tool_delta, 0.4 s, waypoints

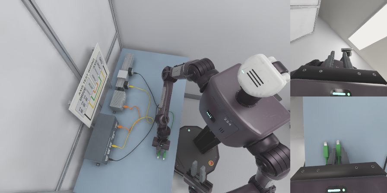R 41 1283 202, -13 87 -48, -96 0 27, 13. L 175 753 65, -6 -83 55, 67 -45 -59, 24. Base. Camera 2149, -4 90 44, 100 4 0

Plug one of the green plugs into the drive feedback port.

R518501467500500500487 L565375513516477522500 B500500500
